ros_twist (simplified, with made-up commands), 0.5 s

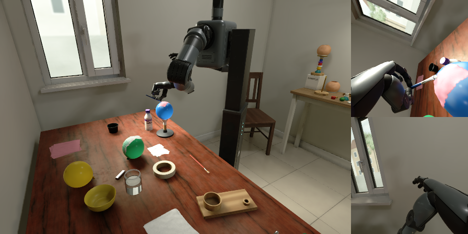R 533 -317 402, 67 48 -56, 72 -61 34, 96, tips 17 -36 107, 32 130 106, 6 131 107, -20 131 104. L 317 272 268, 25 54 -80, -94 -5 -33, 0, tips 17 -37 108, 24 -52 109, 6 -45 63, -14 -43 56. Base. Camera -357 1213 648, 45 -80 -40, -87 -49 -1

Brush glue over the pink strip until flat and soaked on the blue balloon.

right_twist: {linear: {x: 0.000, y: 0.000, z: 0.000}, angular: {x: 0.00, y: 0.00, z: 0.00}}
right_gripper: {position: 0.096}
right_thumb: {thumb_x: 0.000, thumb_y: 0.000, thumb_z: 0.000}
right_index: {index_x: 0.000, index_y: 0.000, index_z: 0.000}
right_middle: {middle_x: 0.000, middle_y: 0.000, middle_z: 0.000}
right_ring: {ring_x: 0.000, ring_y: 0.000, ring_z: 0.000}
left_twist: {linear: {x: 0.007, y: -0.052, z: 0.019}, angular: {x: 0.41, y: 0.07, z: 0.02}}
left_gripper: {position: 0.000}
left_thumb: {thumb_x: 0.000, thumb_y: 0.000, thumb_z: 0.000}
left_index: {index_x: 0.000, index_y: 0.000, index_z: 0.000}
left_middle: {middle_x: 0.000, middle_y: 0.000, middle_z: 0.000}
left_ring: {ring_x: 0.000, ring_y: 0.000, ring_z: 0.000}
cmd_vel: {linear: {x: 0.000, y: 0.000}, angular: {z: 0.000}}
